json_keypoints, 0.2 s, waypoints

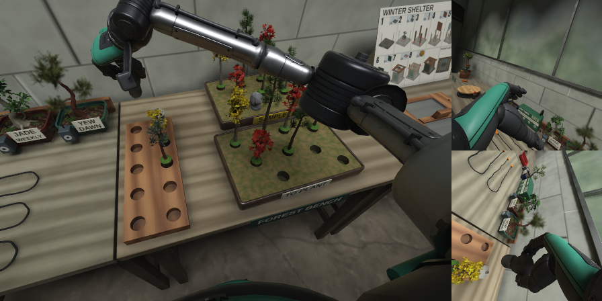R 612 57 1094, 53 -19 -83, 36 93 1, 35, tips 15 16 124, 24 65 126, 6 66 125, -10 42 56, -22 42 51. L 287 496 1258, 86 -29 -43, -46 -79 -40, 96, tips 15 12 123, 21 -106 124, 4 -106 125, -13 -107 122, -28 -104 102. Base. Head -17 48. Camera 95 -23 1382, 60 -20 -78, -30 -95 1
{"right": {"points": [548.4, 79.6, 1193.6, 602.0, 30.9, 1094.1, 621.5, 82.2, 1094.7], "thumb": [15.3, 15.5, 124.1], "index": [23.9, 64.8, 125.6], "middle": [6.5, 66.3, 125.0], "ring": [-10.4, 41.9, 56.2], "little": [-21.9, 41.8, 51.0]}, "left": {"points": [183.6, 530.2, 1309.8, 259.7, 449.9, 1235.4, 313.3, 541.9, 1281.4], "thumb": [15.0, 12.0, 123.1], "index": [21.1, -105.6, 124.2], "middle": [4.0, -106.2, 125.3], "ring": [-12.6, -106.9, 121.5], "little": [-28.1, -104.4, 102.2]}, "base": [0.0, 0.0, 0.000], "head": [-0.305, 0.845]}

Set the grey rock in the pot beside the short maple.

{"right": {"points": [517.5, 38.2, 1215.7, 575.4, -1.1, 1116.2, 587.7, 37.4, 1116.3], "thumb": [15.8, 28.6, 122.2], "index": [22.7, 57.3, 123.7], "middle": [6.3, 60.8, 123.2], "ring": [-10.6, 42.1, 56.0], "little": [-21.5, 41.8, 50.8]}, "left": {"points": [183.1, 529.9, 1310.0, 259.2, 449.7, 1235.6, 312.8, 541.7, 1281.5]}}
